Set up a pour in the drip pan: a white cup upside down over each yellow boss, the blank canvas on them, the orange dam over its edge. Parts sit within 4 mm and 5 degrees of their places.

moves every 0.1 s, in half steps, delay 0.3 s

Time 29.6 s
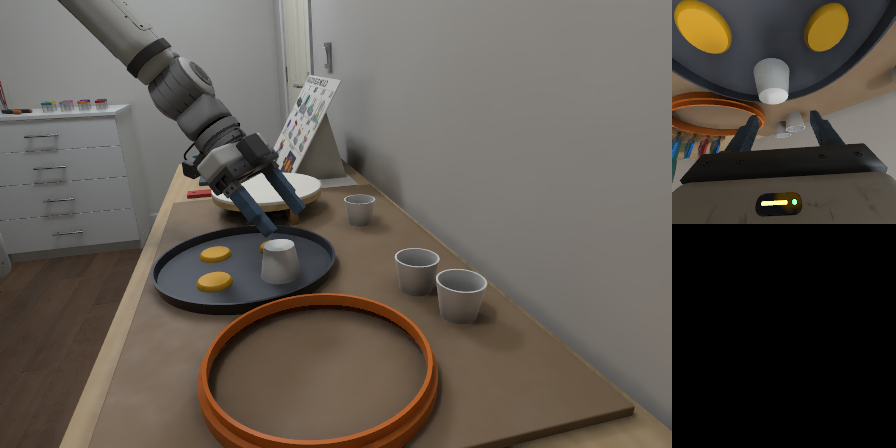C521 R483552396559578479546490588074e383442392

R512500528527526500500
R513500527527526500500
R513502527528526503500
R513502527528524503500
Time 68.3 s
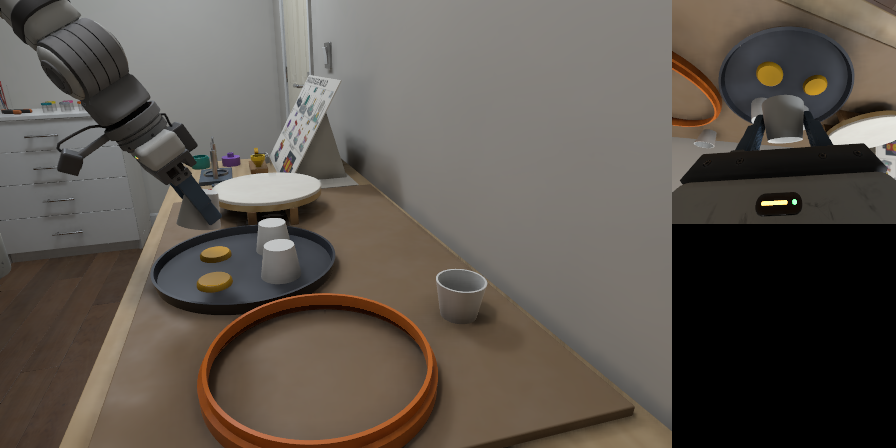C521 R455550392542587526445502584055e367431378

R507522490507516487500
R505528493505514489500
R504536498505512489500
R504536498504512491500
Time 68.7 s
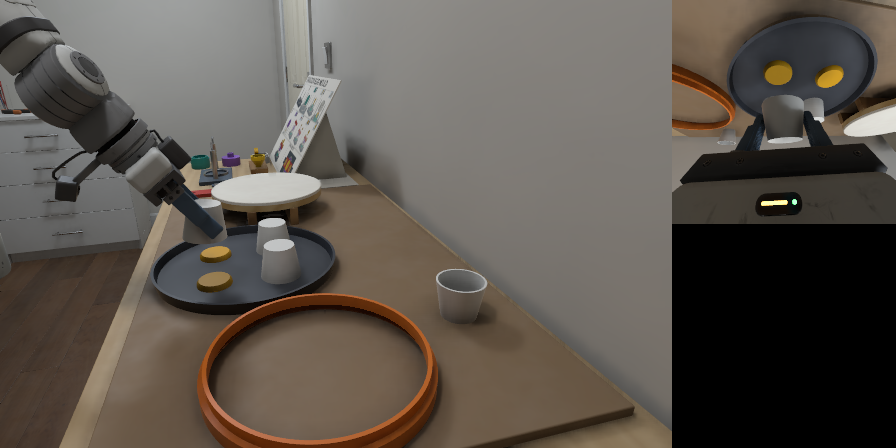C521 R457553388554580525459499591055e368432376

R501524498502508494500
hold
hold
hold
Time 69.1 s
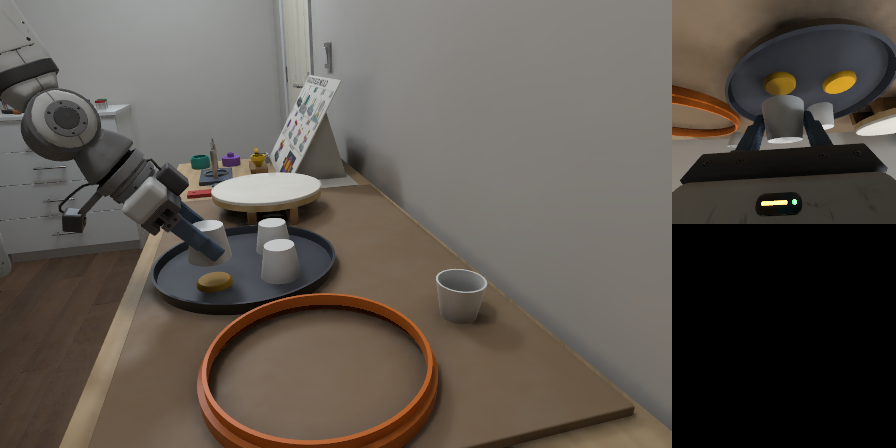C521 R458560388561576522467499594055e375435376

hold
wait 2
R501520498
R501538496
R502536497
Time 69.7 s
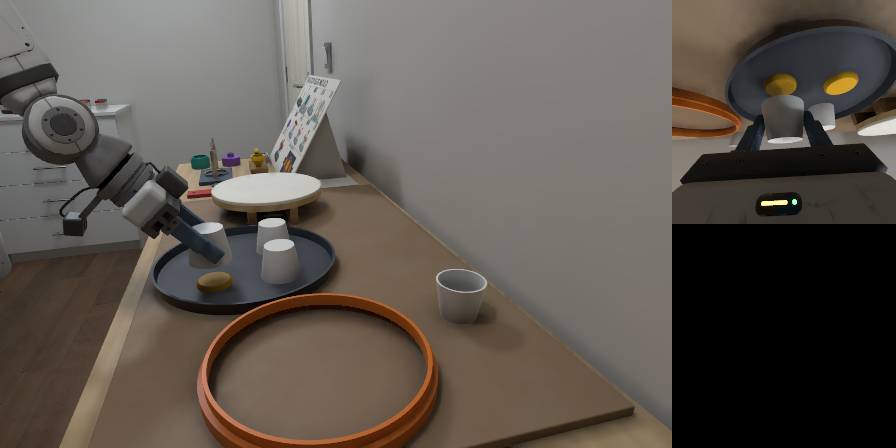C521 R458561388562575522467499595055e376435376

R500526500
R499520502
R500516500
R500510500
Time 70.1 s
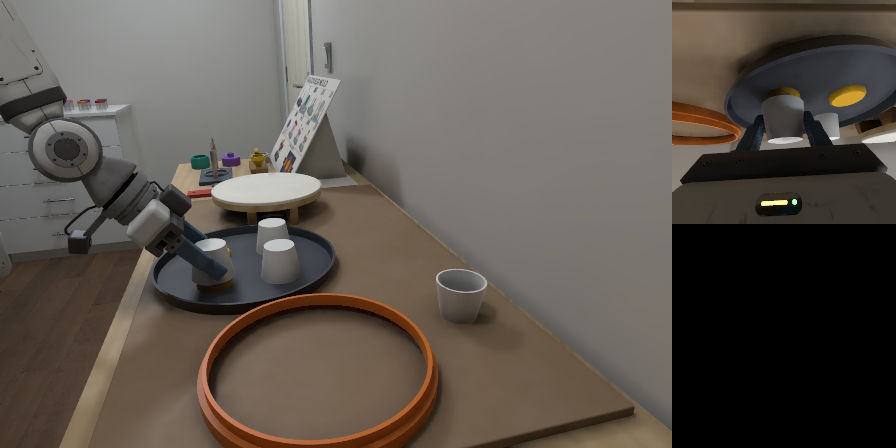C521 R458568387562575522467499594055e382439375

R498502499500500500515
hold
hold
hold
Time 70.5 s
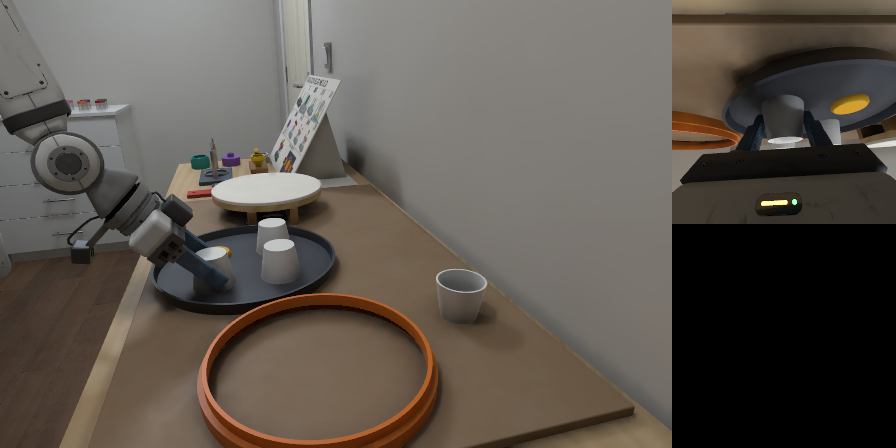C521 R458570387562575522467499594055e384441375

hold
hold
R502468501500496500500
R503436502500490500500
R507422500493482500503
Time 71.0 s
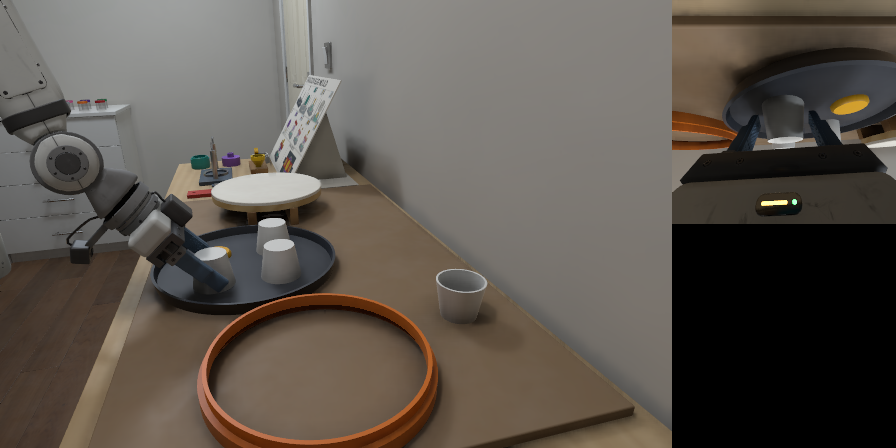C521 R458570387562576522467499594070e384441375

R520428497487476498504
R531450495481472496500
R535472493479470495500
R535490493481470496500
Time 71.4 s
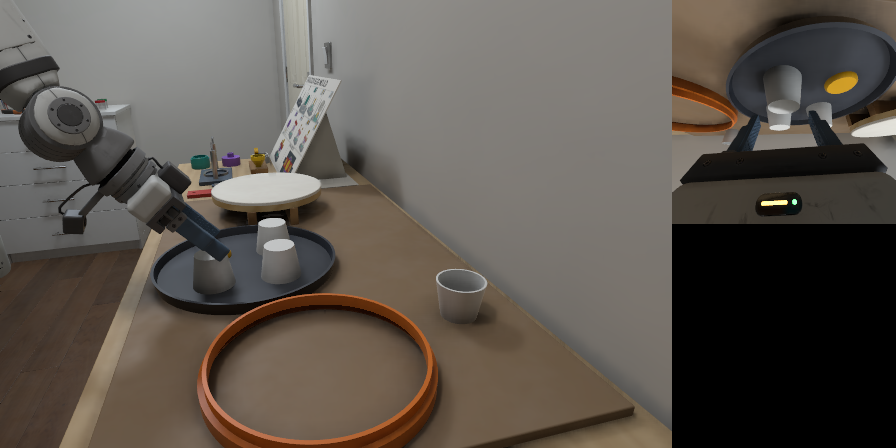C521 R460557387560576526458502591073e375435375

R537498492481470496504
R537500492481470496500
R535502493478470496500
R535502493478470496500
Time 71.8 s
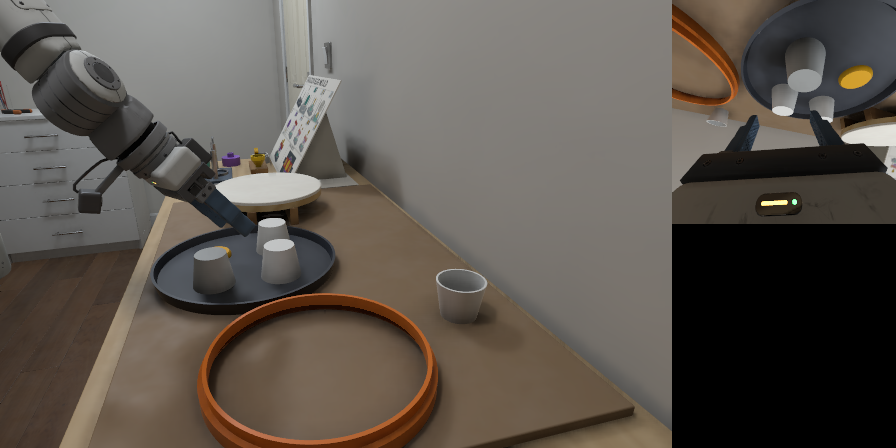C521 R467552386556578527440516578077e374434374

R535500493478470496503
R535500493478470496500
R535500493478472496500
R535502493478472496500
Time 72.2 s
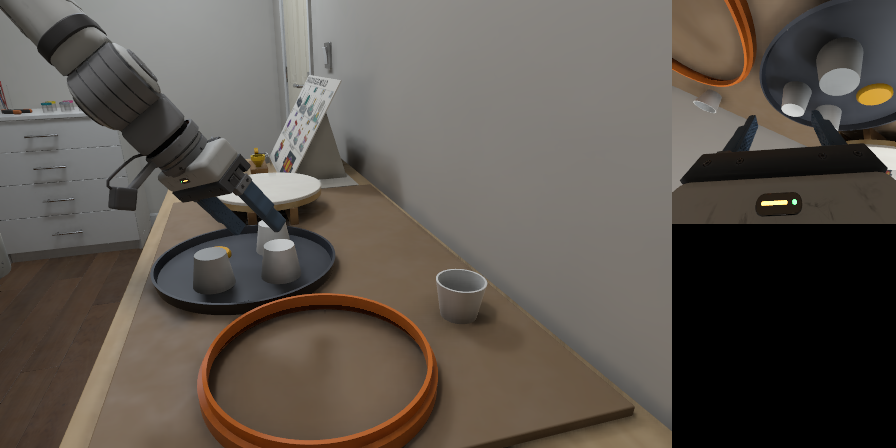C521 R476552384552581527423531556081e380438373

R533502492475472497500
R533500492475474497500
R533500492475474497500
R534500490474474496500
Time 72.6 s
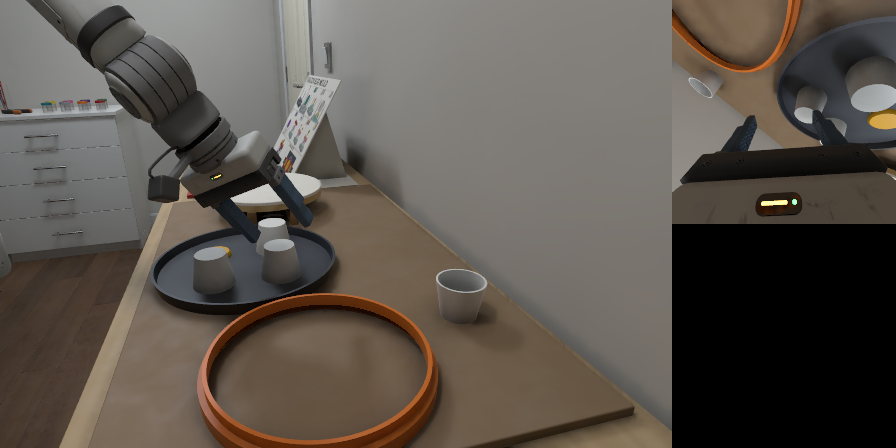C521 R483552383549584524415539535081e384441373

R534500490474476496500
R534500490472476497500
R534500490472476497500
R534500490472478497500
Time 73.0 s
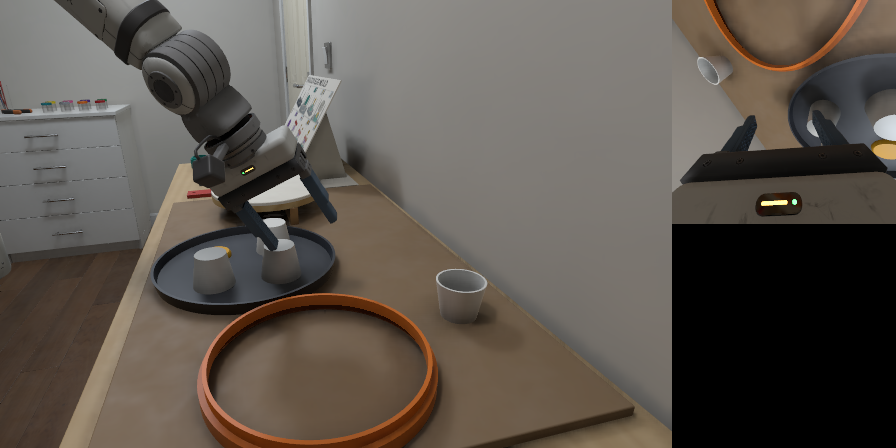C521 R491552381547587517412546509081e389444374

R534500490472478497500
R534500490471478496500
R534500490471478496500
R534498490471478496500
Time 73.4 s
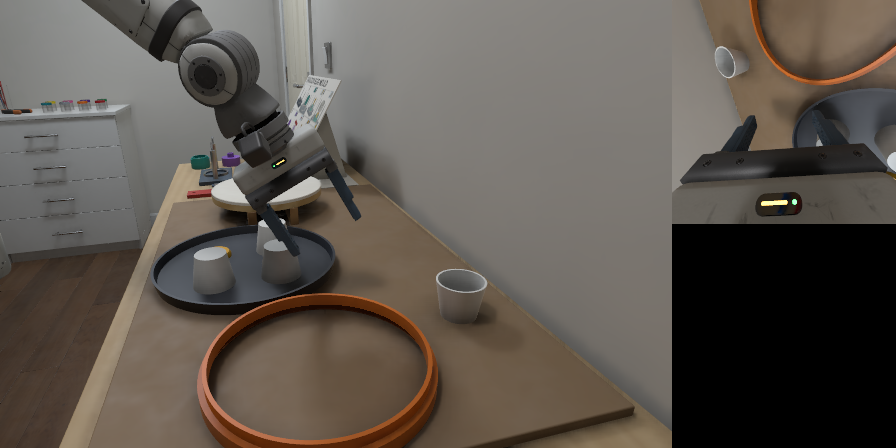C521 R499553379546588506414546480081e394449376

R535498488471478496500
R535498488471480496500
R535498488469480495500
R536498491469480495500
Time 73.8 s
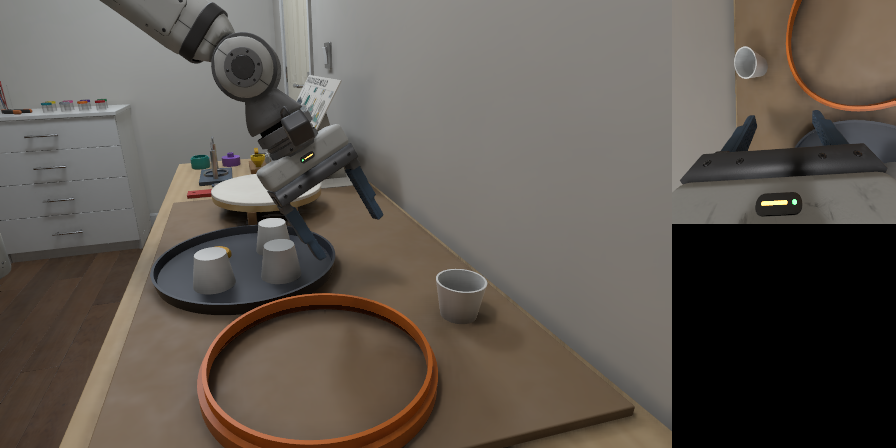C521 R506553377548587496420543458081e397452378

R534498490469480495500
R535498488469482495500
R537498490469482495500
R539496491469482495500
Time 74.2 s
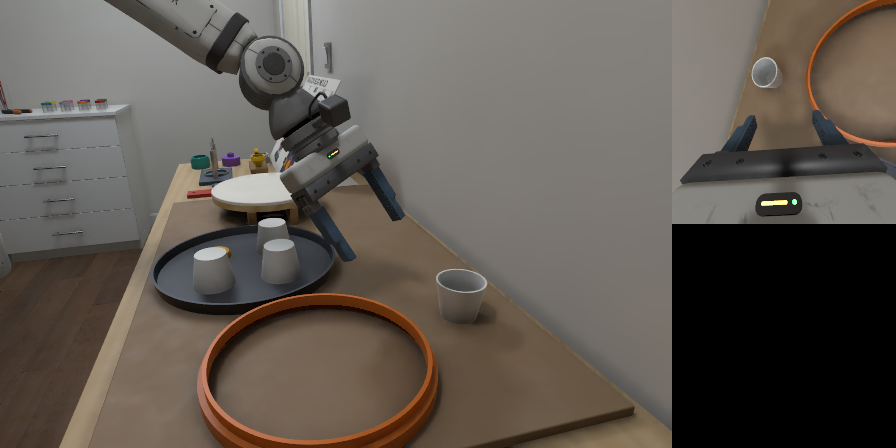C521 R514552375553583484429533438081e401457380

R537498490469482495500
R534500490469482495500
R530502492469482495500
R523510495474484496500
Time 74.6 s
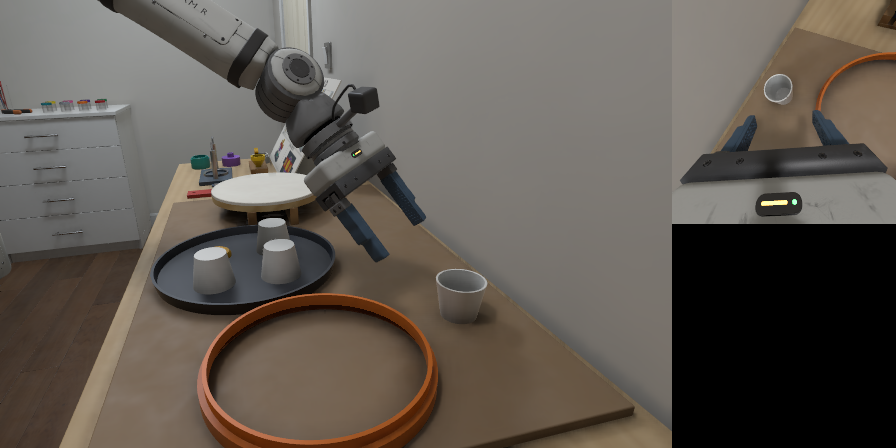C521 R522552373558576473440519422081e405462382

R512518497480488498500
R504514498488492499500
R500504500
hold
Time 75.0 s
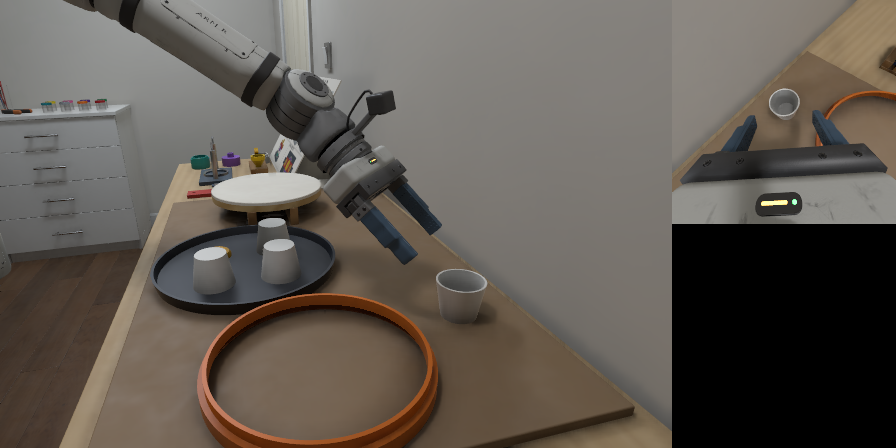C521 R528554371565568466451503413081e409467384

hold
hold
hold
hold
hold
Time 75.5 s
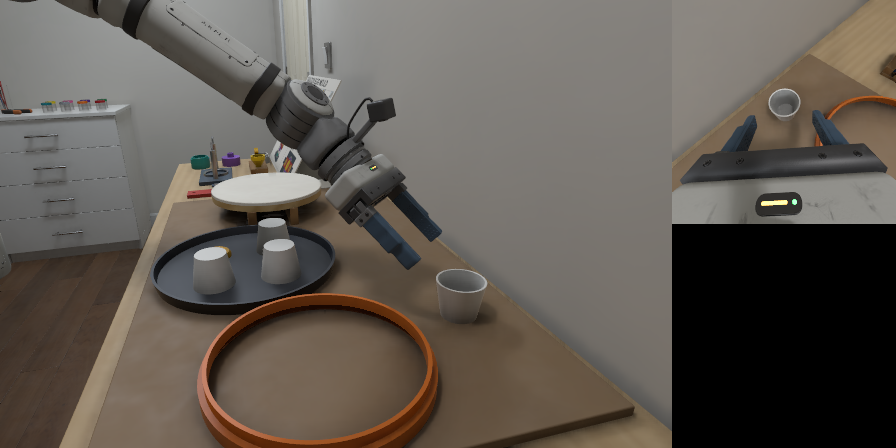C521 R528555371566567465453500412081e410468384

R513520492
R524540483500502500497
R532550479
R533544482
R530540482500500500491
R527538483500500500488
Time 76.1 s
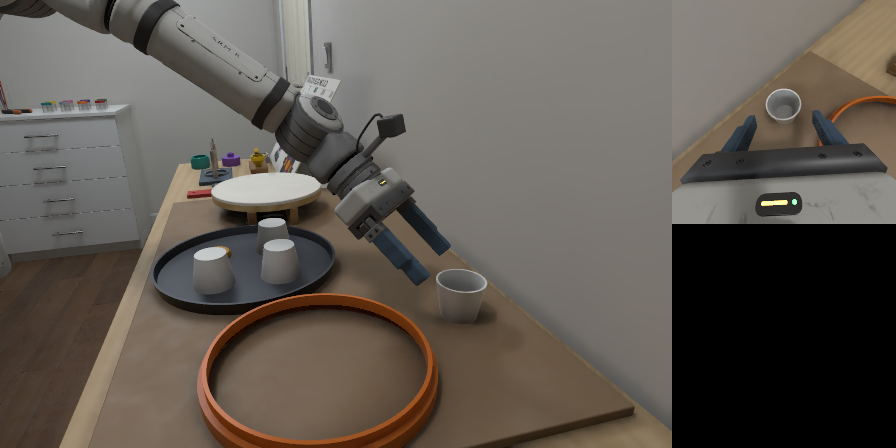C521 R532561369565567464452500412081e412473384

R525530486
R520520490
R509510494
hold
